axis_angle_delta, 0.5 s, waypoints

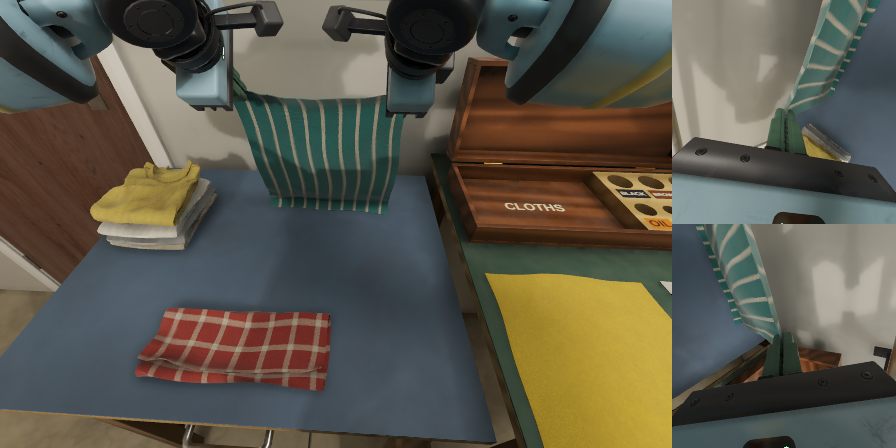R 651 -62 1071, 73 0 -68, 68 0 73, 2. L 653 175 1074, 73 0 -68, -68 -2 -73, 2. Base. Head 3 46. Camera 217 4 1241, 70 4 -72, 5 -100 0

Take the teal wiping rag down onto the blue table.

right position: -14.3 0.0 -13.8; rotation: 0.00 1.00 0.00 29.3; gripper: 0.0
left position: -14.2 -0.2 -13.9; rotation: -0.01 1.00 -0.01 29.5; gripper: 0.2
base: 0.0 0.0 0.0
